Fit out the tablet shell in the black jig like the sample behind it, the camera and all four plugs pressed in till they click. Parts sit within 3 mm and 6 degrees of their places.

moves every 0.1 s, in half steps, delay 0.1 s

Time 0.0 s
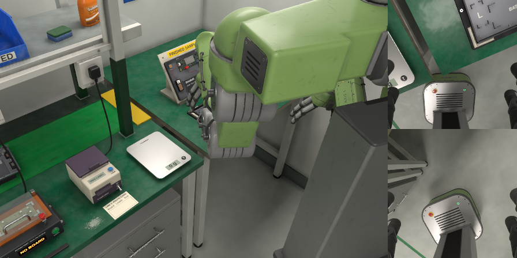C541 R608695490489599512599512495126t518426647i518574647m482574647r482426647e615664411 L515695513505599510593492535126t518574647i518426647m482426647r482574647e519657434

R499498498 L499498498
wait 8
L496498495
R496498501500502500500t500506500i500494500m500494500r500506500 L477498488502494499500
R493496504501504502500t500512500i500489500m500489500r500511500 L456500480503488501500
R487494506501506502500t500511500i500489500m500489500r500511500 L430500470504482501500
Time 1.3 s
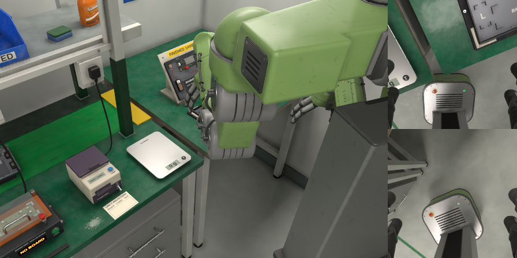C541 R608695491489599513599512493119t518433647i518567647m482567647r482433647e615664412 L511695512504599512592492538126t518574647i518426647m482426647r482574647e517658432

R483494507501508502500t500509499i500490499m500490499r500510499 L410500461504480501500
R482492510501510502500t500506500i500489500m500489500r500511500e502496514 L400498454504476501500
R481490512501510502500t500505500i500489500m500489500r500511500e500492515 L398498450504474501500e481506481
R479490515501512502500t500505500i500488500m500488500r500512500 L403500444505474503500e473518467
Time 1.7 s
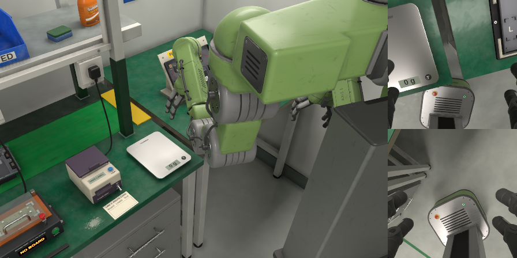C541 R604694494488598513598513487095t518443647i518554647m482554647r482446647e615663415 L490695503502599516584490553126t518574647i518426647m482426647r482574647e510660424

R476490518501514504500t500507500i500489498m500489498r500511498 L406500439505474503500
R474488519501514504500t500508500i500496500m500496500r500504500 L411498436504474505500
R472486517501514504500t500508500i500496498m500496498r500504498 L414496433504474505500
R471488513502516506500t500509497 L417496428504474505500
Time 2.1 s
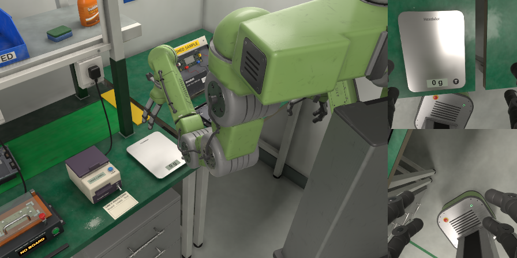C541 R598691498488598515596516477077t518452647i518545646m482545646r482455646e615664420 L471695490496598519573489568126t518574647i518426647m482426647r482574647e506664415

R470488511500516506500t500505500i500485497m500485497r500515497 L420496425504474505500
R469488510499516504500t500498501i500499499m500499499r500501499 L424494419504472505500
R469486508501516504500t500501499 L429494415502472506500
R467488502500516506500e497498509 L435494413502472508500
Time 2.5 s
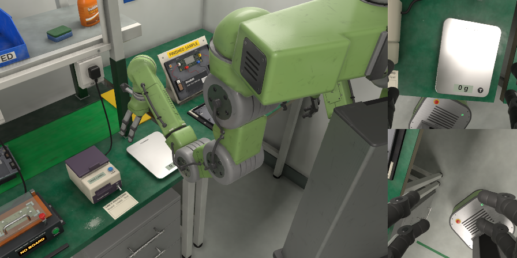C541 R591689500486598517592519465068t518455646i518539644m482539644r482461644e614664423 L454694473489597521558489581126t518574647i518426647m482426647r482574647e504667406

R466486500500516506500e498492507 L440492410502472508500
R465488496499516504500e497496505 L445492406502472508500
R467488494501516504500e497502505 L449490403502470508500
R468488491500516506500e497504505 L456490401500470508500
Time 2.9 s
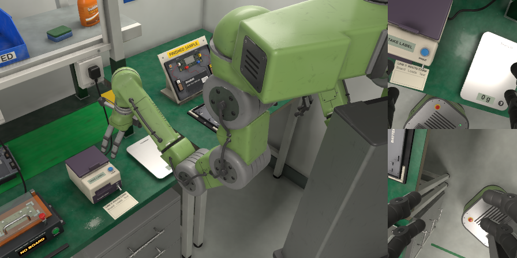C541 R585687500485597518587521456067t518458644i518541644m482541644r482459644e614663424 L442693456481596521543489590126t518574647i518426647m482426647r482574647e506668400

R468488491500516506500e497500503 L462488399500470508500
R467490489499514504500 L467486395500470506500
R467490489499514504500 L471484394500470506500
R467488489500514506500e498498501 L473484395499470504500
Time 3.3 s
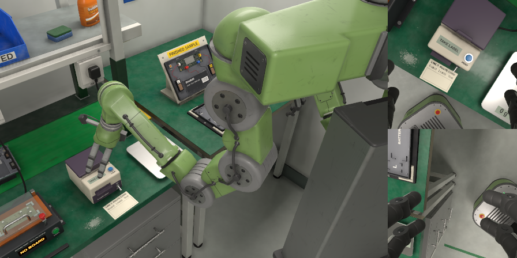C541 R576684498484597520580524445067t518458644i518541644m482541644r482459644e613664425 L433689431471594516520489597126t518574647i518426647m482426647r482574647e510670391

R469488489500514506500e497496499 L477482394499470503500e505498490
R469490489500514506500 L485480392499468503500
R467490487499516504500 L491480392499468503500
R467488487499516504500 L505478394498468501500
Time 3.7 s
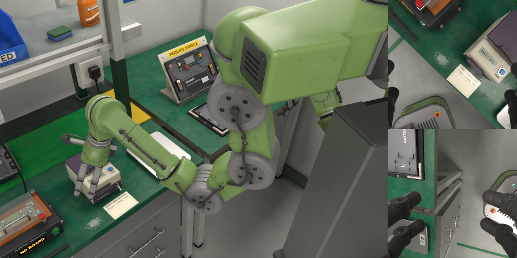C541 R569682496483596521572527436068t518458644i518541644m482541644r482459644e612663426 L429686408467594510497489599126t518574647i518426647m482426647r482574647e512670387

R469488489500514506500 L515474395498468501500
R472490490500512506500 L526474395498468501500
R474490489499512504500e494492502 L533474398498468501500e515496493
R476492491499512504500 L538472400498468501500
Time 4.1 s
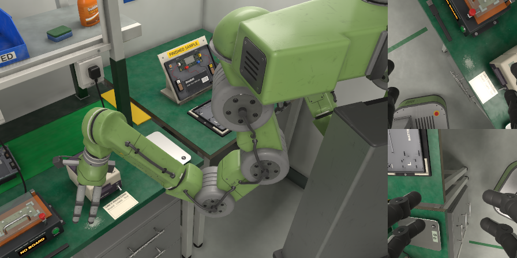C541 R563680494482596523565529430068t518458644i518541644m482541644r482459644e610664427 L433681388465594502477489597126t518574647i518426647m482426647r482574647e515668384

R479492492499510504500 L540470401498466501500
R481492493499508504500 L545470404498464501500
R484494495499508504500 L550468407498464501500
R488496495 L555468414498466501500
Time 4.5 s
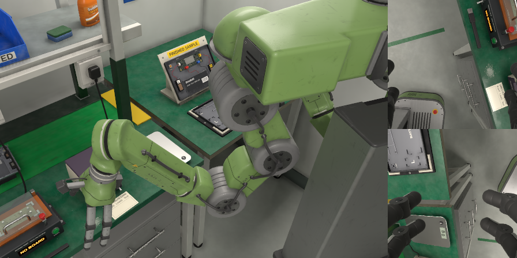C541 R558679493481595524558531425068t518458644i518541644m482541644r482459644e609663428 L443674365465593492451488586126t518574647i518426647m482426647r482574647e521666383

R492496496501504502500 L554470424498468501500
R494496495501504502500 L545476442498476501500
R495498497 L532484461498484501500
R497498499 L515492481498492501500
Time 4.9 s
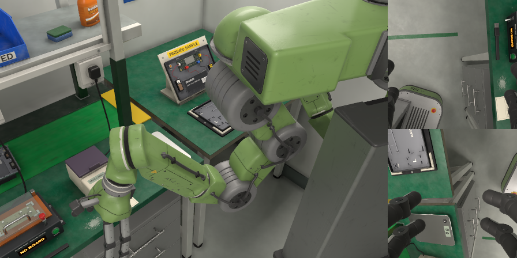C541 R556678492480595525556532423068t518458644i518541644m482541644r482459644e608663428 L452669352466593486436488576126t518574647i518426647m482426647r482574647e525662385

L504496492498496501500
hold
hold
hold
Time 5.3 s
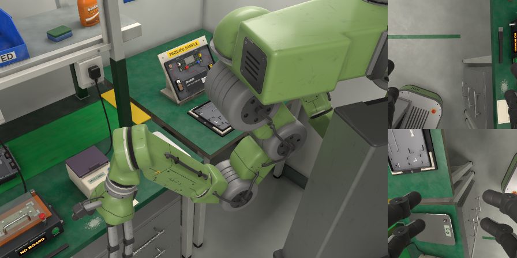C541 R556678492480595524556531423068t518458644i518541644m482541644r482459644e608663428 L452668351466593484435489575126t518574647i518426647m482426647r482574647e525662385

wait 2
R504500499 L504498499
hold
L502500499
R501498497
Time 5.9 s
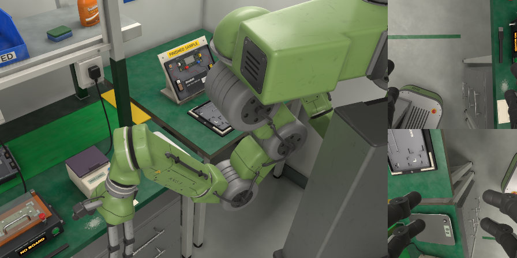C541 R556678492480595524556531423068t518458644i518541644m482541644r482459644e608663428 L453668351466593484435489575126t518574647i518426647m482426647r482574647e525662385

hold
B501498501
B506493502
B513485504
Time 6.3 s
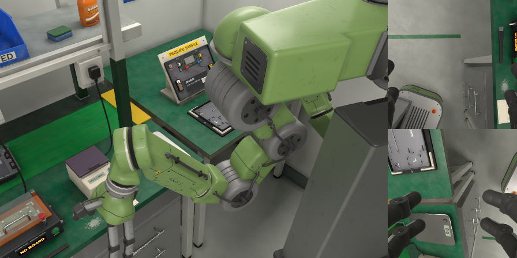C541 R556678492480595525556532424068t518458644i518541644m482541644r482459644e609663429 L453669351466593484435489575126t518574647i518426647m482426647r482574647e526662386

B520477506
B526470509
B531464511
B536458512
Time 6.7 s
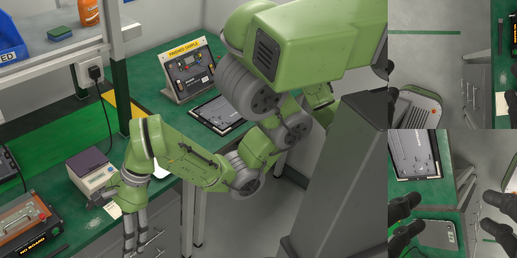C541 R561678506480595524558532425068t518458644i518541644m482541644r482459644e615663444 L462668363466593483433488573126t518574647i518426647m482426647r482574647e534662399

B540454513
B543451514
B544449515
B545448515
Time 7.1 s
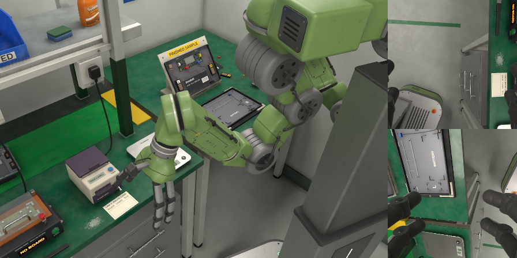C541 R568678527479595523561532427068t518458644i518541644m482541644r482459644e623663463 L473668380467593482430489571126t518574647i518426647m482426647r482574647e542662415

B545448515
L502498499 B544450515
B541452514
B538456513
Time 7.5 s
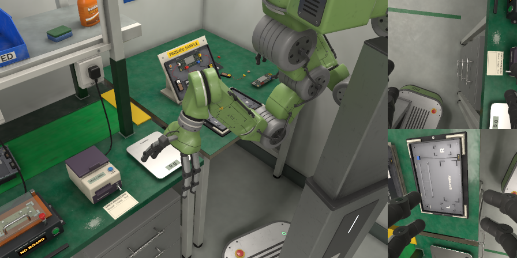C541 R576678555477595522564531430068t518458644i518541644m482541644r482459644e635663497 L489668404467592480427489567126t518574647i518426647m482426647r482574647e557662445

B534461512
B528467510
B522474507
B516481505
